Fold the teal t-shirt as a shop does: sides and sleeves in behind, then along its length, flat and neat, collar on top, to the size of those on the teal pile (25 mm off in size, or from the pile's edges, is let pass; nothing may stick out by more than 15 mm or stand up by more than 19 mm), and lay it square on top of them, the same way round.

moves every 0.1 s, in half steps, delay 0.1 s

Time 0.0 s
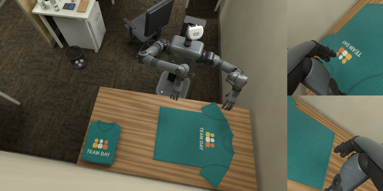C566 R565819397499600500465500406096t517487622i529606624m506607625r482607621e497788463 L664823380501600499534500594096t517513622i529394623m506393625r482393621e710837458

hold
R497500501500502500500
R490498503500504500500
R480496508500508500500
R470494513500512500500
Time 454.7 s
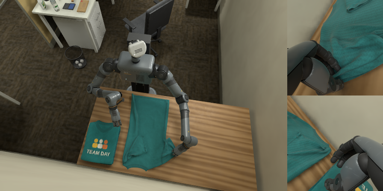C566 R447839342504598483521482404037t517520623i526573625m506573625r485573621e382848420 L568887291498600498580502560016t516471624i525438625m506438625r486441621e579838391

Lt500494500i499508499m500505500r500505500
Lt500493500i499509499m500506500r500506500
Lt500493499i499508498m500506499r501506500
Lt501491499i500503499m500506499r500506500
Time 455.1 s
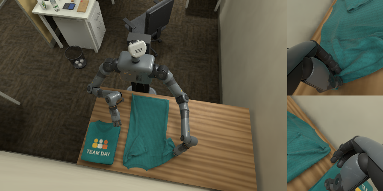C566 R447839342504598483521482404037t517520623i526573625m506573625r485573621e382848420 L568887291498600498580502560005t516466625i524445626m506444625r487447621e580838391

Lm500506499
Lt501495499i500504499m500502499
Lt502482494i499513496m500506497
L502510501502498501500t504470487i498520492m500509495
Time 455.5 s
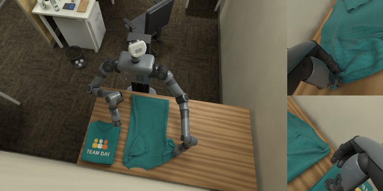C566 R447839342504598483521482404037t517520623i526573625m506573625r485573621e382848420 L568887291499600498580502560001t516463625i524446626m506446626r487452621e580838391

Lt506463481i498524489m500512494
L503508503
hold
hold
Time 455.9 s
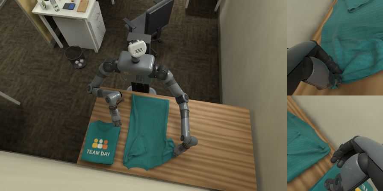C566 R447839342504598483521482404037t517520623i526573625m506573625r485573621e382848420 L568887291498600498580503561000t516462624i524447626m506446625r487453621e580838391

hold
hold
hold
L502510501
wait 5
L504508501
hold
hold
L501508503
hold
hold
hold
hold
L502510501
hold
hold
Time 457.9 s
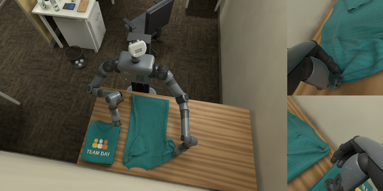C566 R447839342504598483521482404037t517520623i526573625m506573625r485573621e382848420 L568887291498600498580503561000t516462624i524447626m506446625r487453621e580838391

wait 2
L501506503
L501500503500502500500
L502492501500504500500
L502482501502504501500
L500472500500504500500
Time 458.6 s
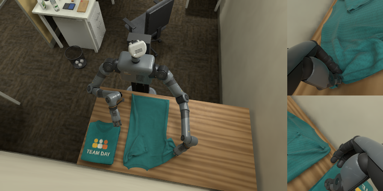C566 R447840342504598483521483404037t517520623i526573625m506573625r485573621e382848420 L568886291498600498580503559000t516462624i524447626m506446625r487453621e580838391

L498468499500506500500
L496470499499506502500
L494470498499506502500
L491470497500506500500
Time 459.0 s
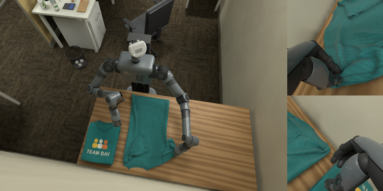C566 R447839342504598483521483404037t517520623i526573625m506573625r485573621e382848420 L568880291497600498583503556000t516462624i524447626m506446625r487453621e580835390

L487470495500508500500
L484472497499508502500
L484472497499508502500
L484474497499508502500
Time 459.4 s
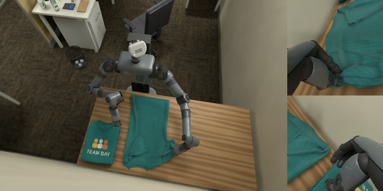C566 R447839342504598483521483404037t517520623i526573625m506573625r485573621e382848420 L565874290497600498585504552000t516462624i524447626m506446625r487453621e580833388

L486478497500506500500
L488486498500504500500
L492492497
L496496499500502500500
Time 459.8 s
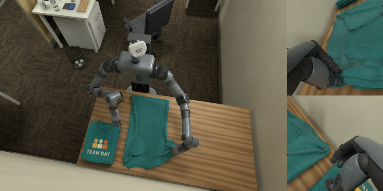C566 R447839342504598483521483404037t517520623i526573625m506573625r485573621e382848420 L562869289496600498588504548000t516462624i524447626m506446625r487453621e580832386

hold
hold
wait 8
L498498499
L494492500500502500500
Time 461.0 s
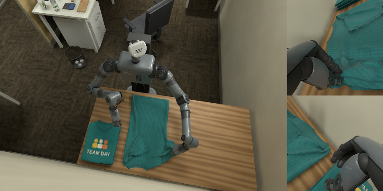C566 R447839342504598483521483404037t517520623i526573625m506573625r485573621e382848420 L562869289496600498588504547000t516462624i524447626m506446625r487453621e579832386

L485486499499504502500
L478480496499506502500
L470474496499510502500
L465470496499510502500
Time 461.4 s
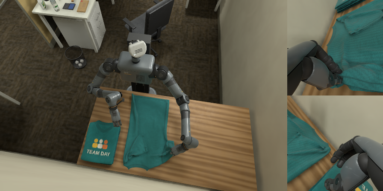C566 R447839342504598483521483404037t517520623i526573625m506573625r485573621e382848420 L559866289495600498589505545000t516462624i524447626m506446625r487453621e579831385

L462470495499510502500
L461472497499512502500
L458478498499512502500
L458484498499512502500
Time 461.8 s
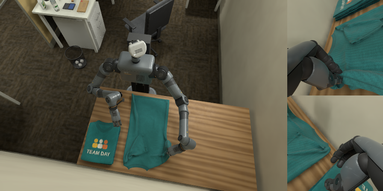C566 R447839342504598483521483404037t517520623i526573625m506573625r485573621e382848420 L551860288494600498593507537000t516462624i524447626m506446625r487453621e576829381

L458490498500512500500
L458494500500512500500
L455498501500512500500
L453498500501512498500
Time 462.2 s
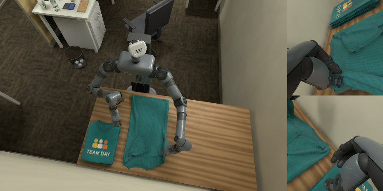C566 R447839342504598483521483404037t517520623i526573625m506573625r485573621e382848420 L542857287493600498596507529000t516462624i524447626m506446625r487453621e572829378

L453498500501512498500
L453498500501512498500
L451498502501512498500
L450498504501512498500
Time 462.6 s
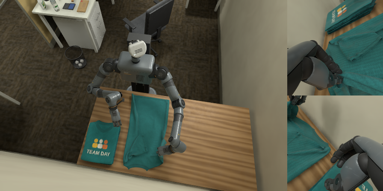C566 R447839342504598483521483404037t517520623i526573625m506573625r485573621e382848420 L532857287494600499598506520000t516462624i524447626m506446625r487453621e568828375

L452500504501512498500
L452498504500512500500
L452498504500512500500
L454500505499510497500
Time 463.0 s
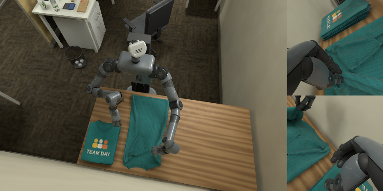C566 R447839342504598483521483404037t517520623i526573625m506573625r485573621e382848420 L521857288496600500599504511000t516462624i524447626m506446625r487453621e563828372

L456502504499510497500
L456506506501512498500
L456510506501512498500
L456514506499512497500
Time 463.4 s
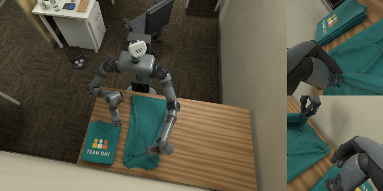C566 R447839342504598483521483404037t517520623i526573625m506573625r485573621e382848420 L511858289497600500600503503000t516462624i524447626m506446625r487453621e557827370

L458518506499510497500
L456520506500510500500
L458522504500510500500
L460522505501510498500
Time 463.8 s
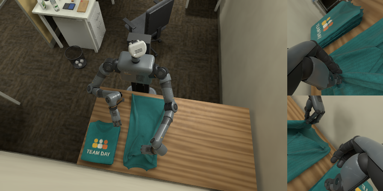C566 R447839342504598483521483404037t517520623i526573625m506573625r485573621e382848420 L502862290498600500600502494000t516462624i524447626m506446625r487453621e551828368

L466520505499510497500
L475516506498508499500
L482512504
L490506503500502500500
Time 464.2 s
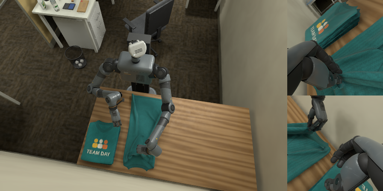C566 R447839342504598483521483404037t517520623i526573625m506573625r485573621e382848420 L494866291500600500599500487000t516462624i524447626m506446625r487453621e546828367

L496502501
hold
hold
hold
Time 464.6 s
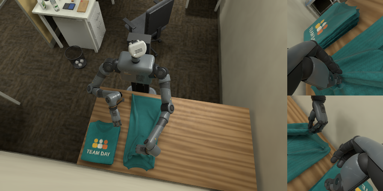C566 R447839342504598483521483404037t517520623i526573625m506573625r485573621e382848420 L493867291500600500599500486000t516462624i524447626m506446625r487453621e545828367

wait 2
L497504501500502500500
L497508503500504500500
L493516502501506503500
L490524503501508504500
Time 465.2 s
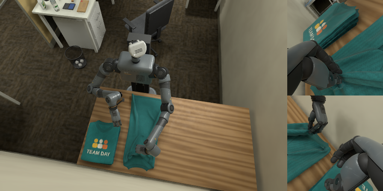C566 R447839342504598483521483404037t517520623i526573625m506573625r485573621e382848420 L492868291500600500599500485000t516462624i524447626m506446625r487453621e545828367

L490528503501510504500
L492528504502510507500
L490526503502510507500
L493524502502508507500
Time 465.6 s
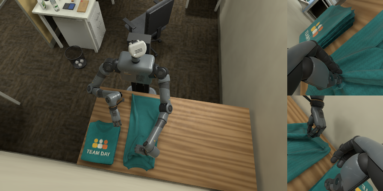C566 R447839342504598483521483404037t517520623i526573625m506573625r485573621e382848420 L490874292495600501597505478000t516462624i524447626m506446625r487453621e541828366

L495524502501508509500
L497524503503508510500
L497520503503506510500
L497516503503506510500
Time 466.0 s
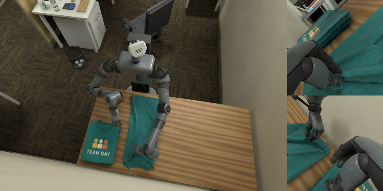C566 R447839342504598483521483404037t517520623i526573625m506573625r485573621e382848420 L489879292489599504595511472000t516461624i524447626m506446625r487453621e537827365

L499512502502504507500
L500506500
hold
hold
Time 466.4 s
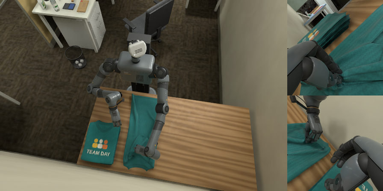C566 R447839342504598483521483404037t517520623i526573625m506573625r485573621e382848420 L488882293484599505594517470000t516461624i524447626m506447625r487453621e534825364

hold
L499502502501500503500t506465482r500499500
Lt504477490i499512495m500503497r499493501
Lt502501498i501493500m500489500r498482501
L497498501501500503500t501519500i502481499m500479500r498474500
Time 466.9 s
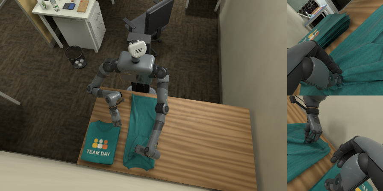C566 R447839342504598483521483404037t517520623i526573625m506573625r485573621e382848420 L488882293483598506594518470000t516461624i524446626m506446625r487451622e534825364

L495500502501500504500t501524500i502480499m500483499r498479500
L494500504500500506500t500520500i502483498m500487499r499490499
L494500504502500507500t500508500i501493500m500495500r500496499
L494500504502500505500i500498500
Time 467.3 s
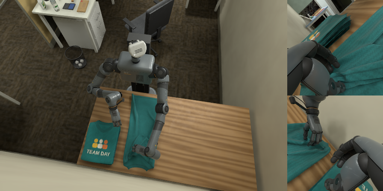C566 R447839342504598483521483404037t517520623i526573625m506573625r485573621e382848420 L487882293480598506593521470038t517481623i526426625m506426624r485426622e534826365

L490500505502500505500
L490502505502500505500
L492500506502500505500
L491498507501500504500
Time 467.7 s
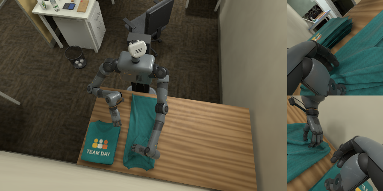C566 R447839342504598483521483404037t517520623i526573625m506573625r485573621e382848420 L485882294476597508592525470042t517483624i526424625m506424625r485424621e533826364

L488500509501500504500
L487500508
L483500511
L483500513500502500500
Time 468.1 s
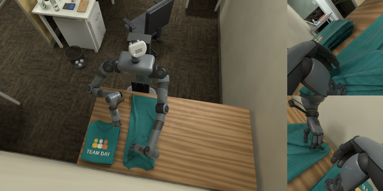C566 R447839342504598483521483404037t517520623i526573625m506573625r485573621e382848420 L483882296473596508591528471042t517483624i526424625m506424625r485424621e534828366

L480498514
L480500514
L478500515500502500500
L477500517
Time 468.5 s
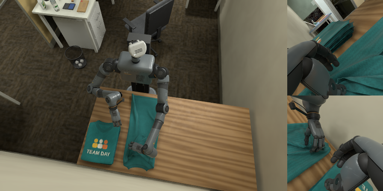C566 R447839342504598483521483404037t517520623i526573625m506573625r485573621e382848420 L479882299474596509591528470042t517483624i526424625m506424625r485424621e535832368

L477498517500502500500e506510506
L478498515e507508505
L479500518
L479500518500502500500
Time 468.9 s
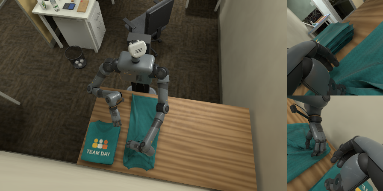C566 R447839342504598483521483404037t517520623i526573625m506573625r485573621e382848420 L474882302474596509591527468042t517483624i526424625m506424625r485424621e536834369

L480498514
L482498515
L485498514
L485496512
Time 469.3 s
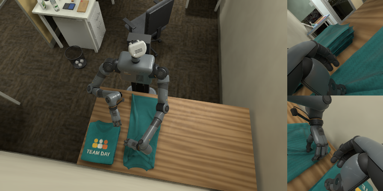C566 R447839342504598483521483404037t517520623i526573625m506573625r485573621e382848420 L469882306474596509591527468042t517483624i526424625m506424625r485424621e536837371

L486488510
L488482511
L490474509499498497500
L492468510499496497500
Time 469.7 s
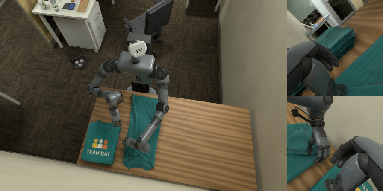C566 R447839342504598483521483404037t517520623i526573625m506573625r485573621e382848420 L466880308474596509591527468042t517483624i526424625m506424625r485424621e537838372

L493468508499496497500
L496474505
L497484503501498498500
L497490501
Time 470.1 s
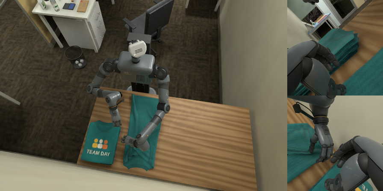C566 R447839342504598483521483404037t517520623i526573625m506573625r485573621e382848420 L465873310476597507592525469042t517483624i526424625m506424625r485424621e539839372

hold
hold
hold
L502492501500498500500t500505500i500495500m500495500r500495500
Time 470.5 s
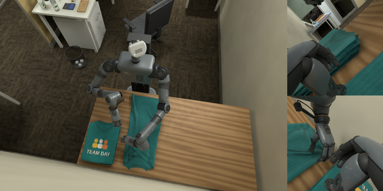C566 R447839342504598483521483404037t517520623i526573625m506573625r485573621e382848420 L464872310477597508592524470042t517483624i526424625m506424625r485424621e539839372

L506482502500496500500
L511468504500490500500
L517456506500486500500
L525442507500482500500
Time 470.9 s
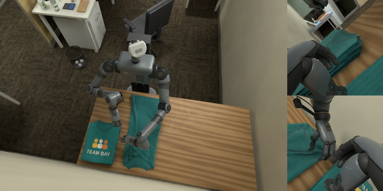C566 R447839342504598483521483404037t517520623i526573625m506573625r485573621e382848420 L466868310477597507593524474051t517487624i527420625m506419625r484420621e542840373

L529434508500478500500
L535444510500474500500
L538458513500472500500
L540468514500472500500
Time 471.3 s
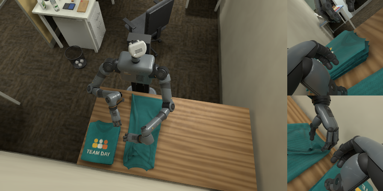C566 R447839342504598483521483404037t517520623i526573625m506573625r485573621e382848420 L472856312476597502596524489052t517488624i527419625m506419625r484419621e551842376

L542472513500472500500
L545476512500472500500
L547476512503472499500
L548478513503472499500
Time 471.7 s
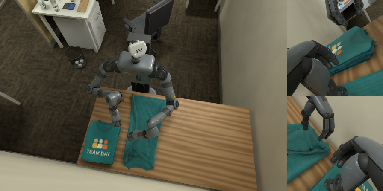C566 R447839342504598483521483404037t517520623i526573625m506573625r485573621e382848420 L481849315476597497597524510052t517488624i527419625m506419625r484419621e560845383

L548480513501470498500
L552482514501470498500
L554484515501470498500
L556484516501470498500
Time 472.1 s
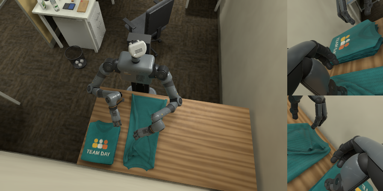C566 R447839342504598483521483404037t517520623i526573625m506573625r485573621e382848420 L492845318478597492592523532052t517488624i527419625m506419625r484419621e569847390

L559486514501470496500
L560488515503468497500
L562488516503468499500
L566490517503468499500
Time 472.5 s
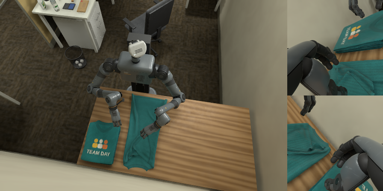C566 R447839342504598483521483404037t517520623i526573625m506573625r485573621e382848420 L504842321482598488582521553052t517488624i527419625m506419625r484419621e576848399

L568492518503466497500
L568494518503468497500
L564496516501470496500
L559498514501472496500
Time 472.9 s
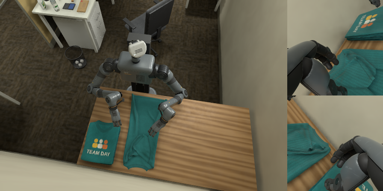C566 R447839342504598483521483404037t517520623i526573625m506573625r485573621e382848420 L519840325486598486567519572052t517488624i527419625m506419625r484419621e582849409

L548500513503476499500
L533500508503484499500
L518500504503492499500
L508500501
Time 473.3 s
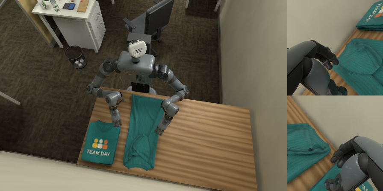C566 R447839342504598483521483404037t517520623i526573625m506573625r485573621e382848420 L530839327490598485553518583052t517488624i527419625m506419625r484419621e585849416

hold
hold
hold
B497500500
B490500500
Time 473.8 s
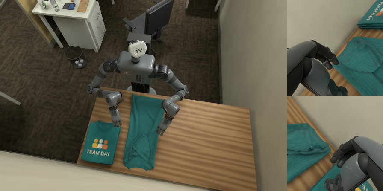C566 R447839342504598483521483404037t517520623i526573625m506573625r485573621e382848420 L531839328491599486552517583052t517488624i527419625m506419625r484419621e585849417

B479500500
B467500500
B457500500
B450500500
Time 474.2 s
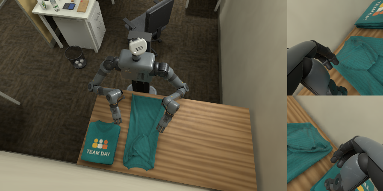C566 R448840350504599483521483404037t517520623i526573625m506573625r485573621e384848428 L532840335491599486553517583052t517488624i527419625m506419625r484419621e586849425

B443500500
B437500500
B435500500
B434500500
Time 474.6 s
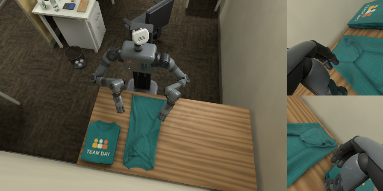C566 R452840374504599483521483404037t517520623i526573625m506573625r485573621e388848452 L536840359491599486553517583052t517488624i527419625m506419625r484419621e591849449

B435500500
L500500500 B439500500
B443500500
B450500500
